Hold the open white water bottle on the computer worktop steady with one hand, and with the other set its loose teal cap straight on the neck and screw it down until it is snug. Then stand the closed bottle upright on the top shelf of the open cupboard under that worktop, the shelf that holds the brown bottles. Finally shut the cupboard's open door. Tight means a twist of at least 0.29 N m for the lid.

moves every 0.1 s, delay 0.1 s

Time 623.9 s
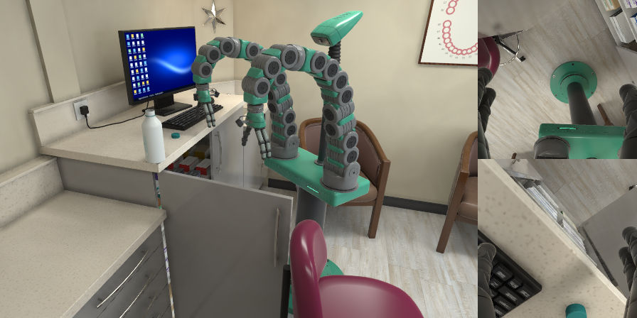C524 R459619627500600500553500415126t500425646i512574647m488574647e511543661 L516619537500600500447500585126t500575645i512426647m488426647e569543570

hold
Rt500506500i500494500m500494500 L495499501500503503500
Rt500512500i500489500m500489500 L488497504500508507500
Ri500489500m500489500 L480495506499512512500
Rt500510499i500490499m500490499 L475494508499515515500
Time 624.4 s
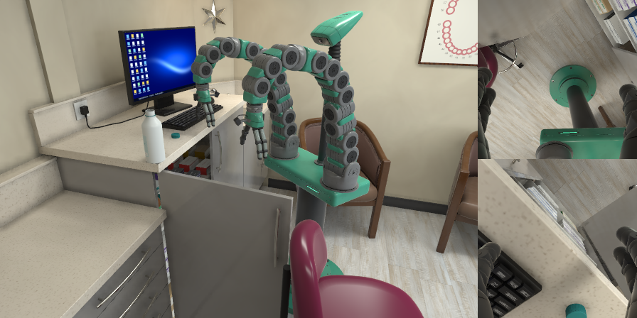C524 R459619627500600500553500415115t500433646i512566647m488566647e511543661 L512618538493600500454497588126t500575645i512426647m488426647e570542570

Rt500507500i500496500m500496500 L471493509499518518500
Rt500506500i500496500m500496500 L469494509499520519500
Rt500499500i500499500m500499500 L468494509499520520500
Rt500501502i500493501m500493501 L467494509499520520500
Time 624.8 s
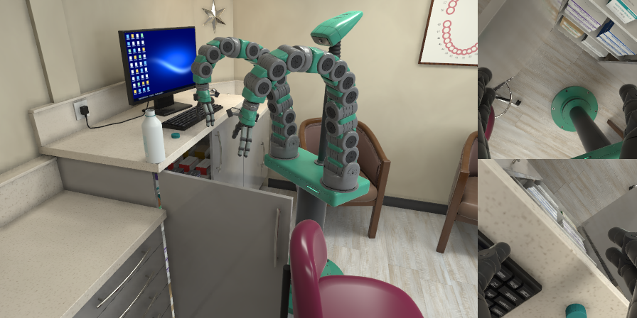C524 R459619627500600500553500415099t500442646i512559647m488559647e511543661 L498615542469595504481490598126t500575645i512426647m488426647e576542568

Rt500498500i500498500m500498500 L467494509500520520500
Rt500501500 L467494509500520521500
Rt500510500i500494500m500494500 L468494509499520520500
Rt500502499i500500499m500500499 L470495508499519519500
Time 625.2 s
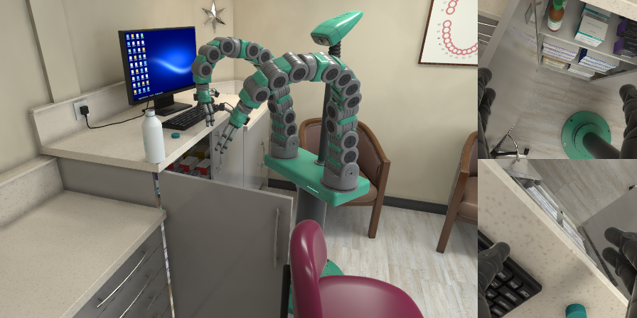C524 R459619627500600500553500415097t500441646i512556647m488556647e511543661 L484612546446583516514490599126t500575645i512426647m488426647e580547559

Rt500505500i500496500m500496500 L472496507500517517500
Rt500497499i500503500m500503500 L476496506500514515500
Ri500502500m500502500 L481497505499511512500
L485499504500509510500
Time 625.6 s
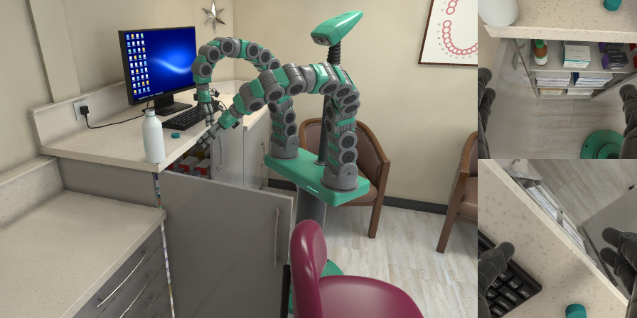C524 R459619627500600500553500415091t500445646i512554647m488554647e511543661 L472610549434569530538497592126t500575645i512426647m488426647e578556549

L491500503500506506500
hold
hold
hold
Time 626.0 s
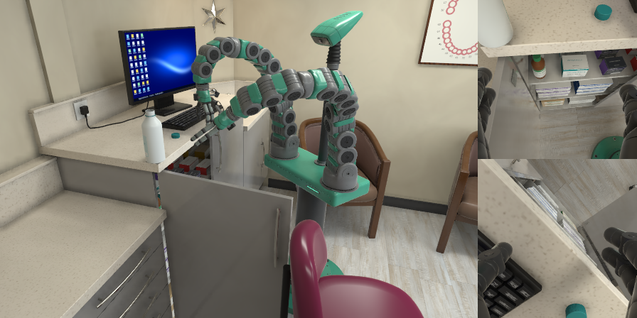C524 R459619627500600500553500415094t500444645i512555647m488555647e511543661 L469609550432565534545500589126t500575645i512426647m488426647e577560546

Rt500502500 L498500499501499501500t500499500i500501500m500501500
Rt500506500i500496500m500496500 L493499496502497505500t500495500i500505500m500505500
L487497493502494510500
Ri500495500m500495500 L480495490503492515500t500495500i500505500m500505500
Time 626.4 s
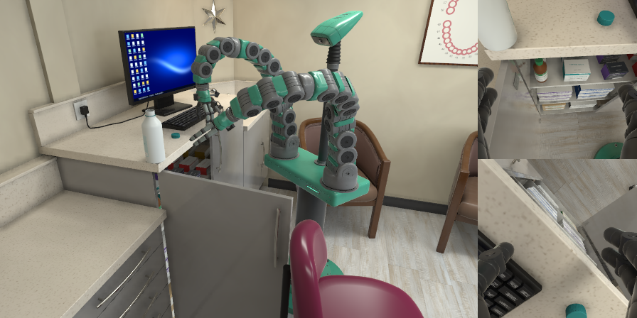C524 R459619627500600500553500415090t500447645i512554647m488554647e511543661 L467609549427560533542501591126t500572646i512429647m488429647e577561545

Ri500496500m500496500 L476494488505490518500t500496500i500504500m500504500
Rt500497500i500499500m500499500 L473493486506488521500t500495501i500504501m500504501
Rt500504500i500495500m500495500 L471492486506488522500t500500499i500501500m500501500
Rt500499500i500499500m500499500 L472492486505488521500t500497501i500503501m500503501
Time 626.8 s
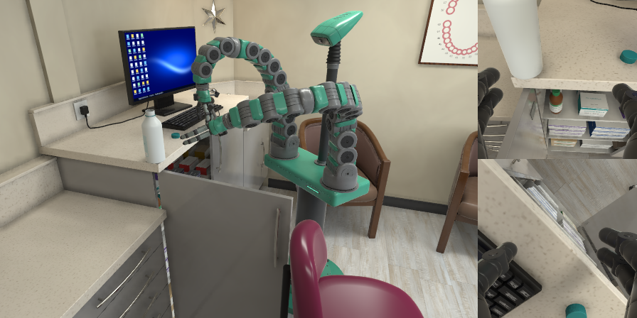C524 R459619627500600500553500415085t500448646i512550647m488550647e511543661 L455606544410537525528503596116t500567646i512434647m488434647e579571540

Rt500504500i500497500m500497500 L475493487505488520500t500489503i500510502m500510502e494540492
Rt500499500i500501500m500501500 L482495491504491515500t500498501i500501500m500501500e494528496
Rt500501500 L488499493502494510500t500503499i500497499m500497499e494517499
Rt500499500 L490498495502495508500i500494498m500494498e494512500
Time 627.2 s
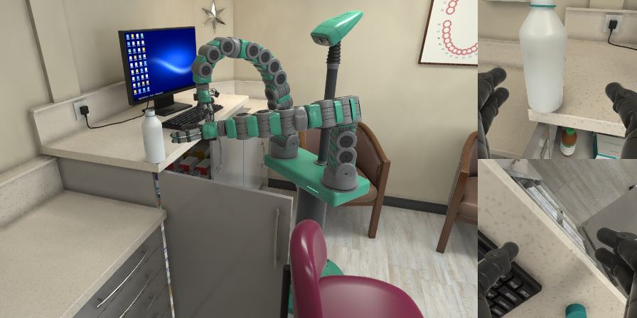C524 R459619627500600500553500415080t500450646i512548647m488548647e511543661 L446603539402513514514502599105t500561648i512439648m488439648e577585536

L491498496502496507500e493510501
L491498497502496507500e493508501
L491498495501496507500e492507501
L494499494501496505500e494505501
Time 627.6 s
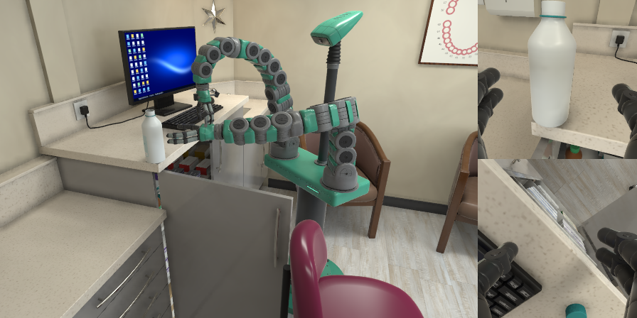C524 R459619627500600500553500415081t500450646i512549647m488549647e511543661 L442602537400503509509500600116t500567646i512434647m488434647e574589537

Le498503500
hold
hold
Rt500506500i500495500m500495500 L486500501t500494500i500505500m500505500
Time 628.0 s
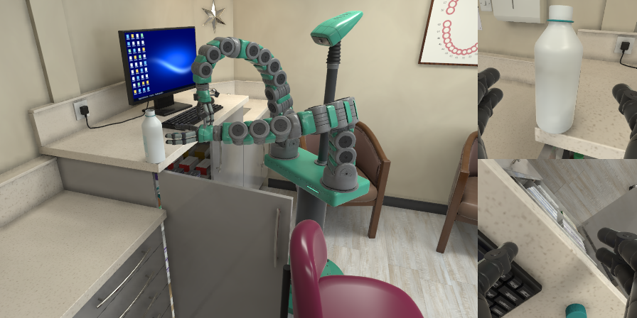C524 R459619627500600500553500415082t500450646i512549647m488549647e511543661 L441602536400500506506500600117t500567646i512434646m488434646e572591537

Rt500511500i500490500m500490500 L472501501e468487511
Rt500512500i500488500m500488500 L463503501i500505500m500505500e458486516
Ri500495500m500495500 L458503501i500505500m500505500e454494518
Ri500495500m500495500 L458502503t500499500i500505500m500505500e455502519
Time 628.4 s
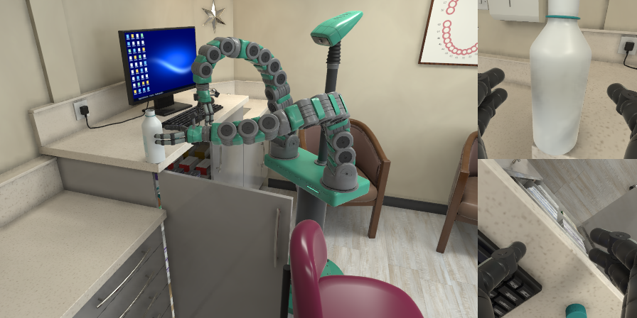C524 R459619627500600500553500415062t500460646i512539647m488539647e511543661 L428603536400500507507500600106t500562646i512439647m488439647e561586541

L462502502t500499500i500505500m500505500e461506518
Rt500508499i500492499m500492499 L469500503t500497500i500505500m500505500e468506515
Rt500502500i500499500m500499500 L476500501t500497500i500505500m500505500e476506512
Rt500499500 L487499501t500496500i500505500m500505500
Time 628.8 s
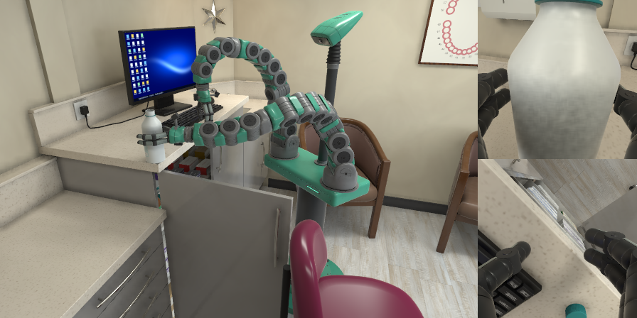C524 R459619627500600500553500415052t500465645i512534646m488534646e511543661 L413604537400500507507500600098t500560646i512445646m488445646e543587548

Rt500497500 Lt500497500i500506500m500506500
Rt500498500i500501500m500501500 Lt500496500i500506500m500506500
L500500500t500496500i500506500m500506500
Lt500496499i500506500m500506500
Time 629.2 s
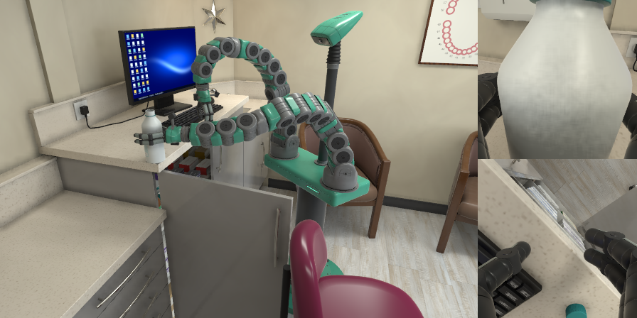C524 R459619627500600500553500415055t500463645i512536647m488536647e511543661 L411604537400500506506500600087t500556646i512451646m488451646e540588549

Lt500496499i500505500m500505500
Lt500496500i500505500m500505500
Lt500495500i500505500m500505500
Lt500495500i500505500m500505500
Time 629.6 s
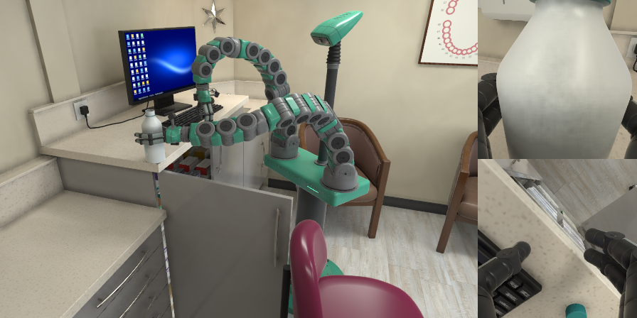C524 R459619627500600500553500415055t500463645i512536647m488536647e511543661 L411604537400500506506500600077t500551645i512457646m488457646e540588550

Lt500495500i500505500m500505500
Lt500496500i500505500m500505500
Lt500496500i500505500m500505500
Lt500495500i500505500m500505500
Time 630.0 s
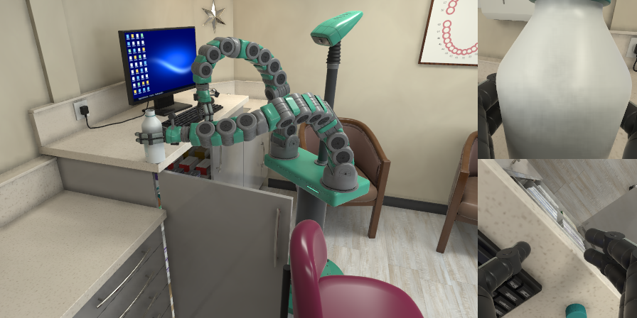C524 R459619627500600500553500415055t500463645i512536647m488536647e511543661 L411604537400500506506500600066t500545645i512462646m488462646e540588550

Lt500495500i500505500m500505500
Lt500495500i500505500m500505500
Lt500495500i500505500m500505500
Lt500495500i500505500m500505500
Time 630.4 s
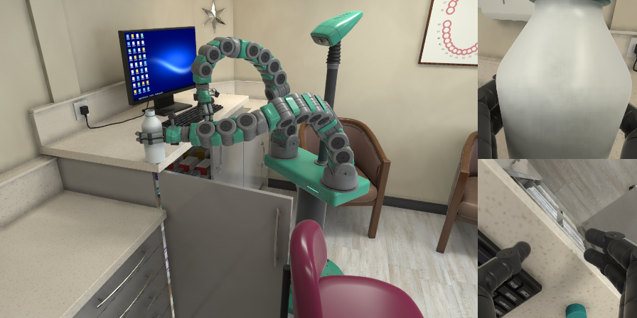C524 R459619627500600500553500415055t500463645i512536647m488536647e511543661 L411604537400500506506500600055t500540645i512468646m488468646e540588550

Lt500495500i500505500m500505500
Lt500495500i500505500m500505500
Lt500495500i500505500m500505500
Lt500501500i500505500m500505500
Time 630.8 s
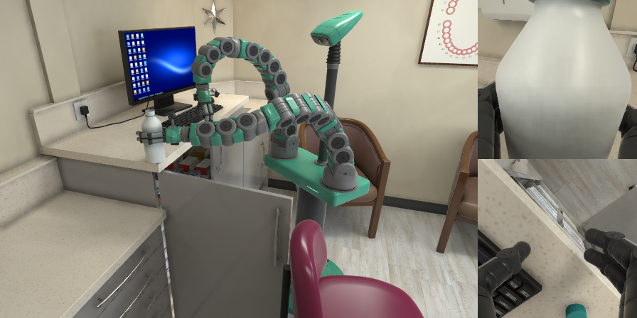C524 R459619627500600500553500415055t500463645i512536647m488536647e511543661 L411604537400500506506500600044t500535645i512473646m488473646e540588550

Li500505500m500505500
Li500505500m500505500
Li500505500m500505500
Li500505500m500505500
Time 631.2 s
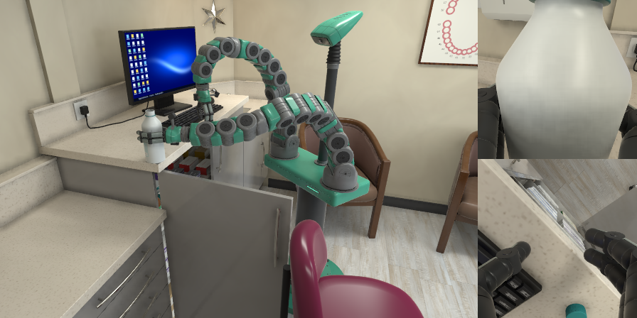C524 R459619627500600500553500415055t500463645i512536647m488536647e511543661 L411604537400500506506500600040t500536645i512479646m488479646e540588550

Lt500499500i500501500m500501500
Lt500489498i500505498m500505498
Lt500480496i500511496m500511496
Lt500476494i500515494m500515494
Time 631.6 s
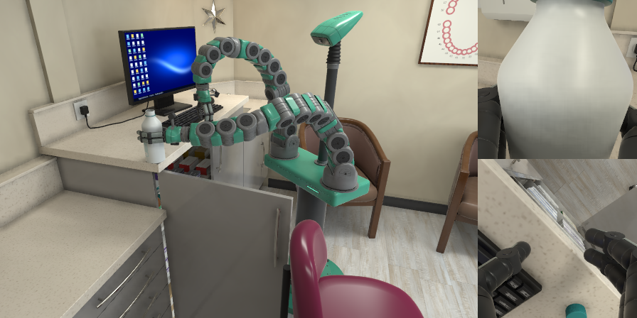C524 R459619627500600500553500415055t500463645i512536647m488536647e511543661 L411604537400500506506500600035t500533645i512481646m488481646e540588550

Lt500480495i500515495m500515495
Lt500481495i500516495m500516495
hold
L501499500i500514496m500514496
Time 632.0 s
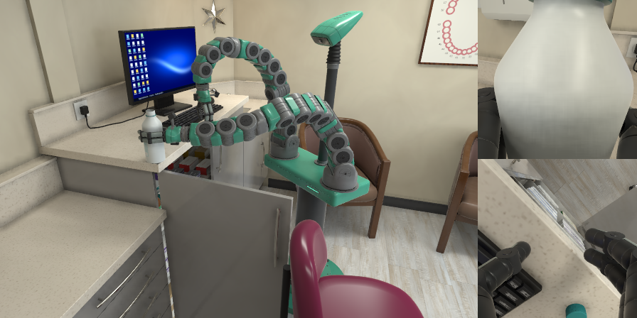C524 R459619627500600500553500415055t500463645i512536647m488536647e511543661 L411604537400500506506500600028t500529644i512484644m488484644e540588550

L503491500
L506482501
L512476507500502500500
L520476513500504500500
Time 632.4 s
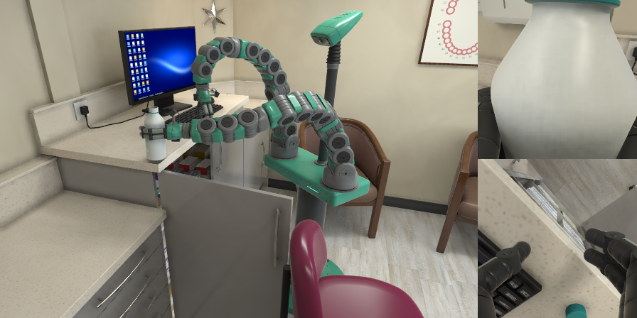C524 R459619627500600500553500415055t500463645i512536647m488536647e511543661 L413599538400500506506500600023t500527643i512488643m488487644e541585550

L530482522500506499500i500509498
L536491530500508499500
L540495533500509500500
L541498535500510499500
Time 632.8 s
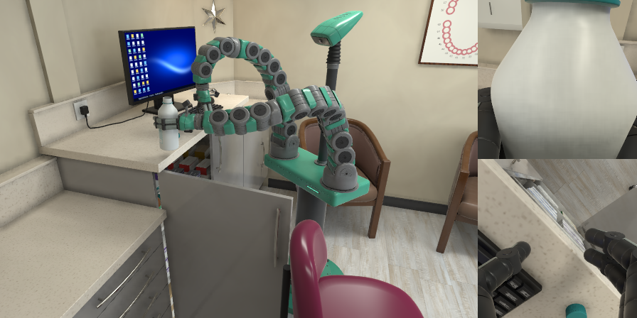C524 R459619627500600500553500415055t500463645i512536647m488536647e511543661 L426593548401499514514500599023t500527643i512487644m488487644e554579548

L541498535500510499500
L541499534499510499500
L542499535499510499500e533489499
L541503533499510499500e531489500
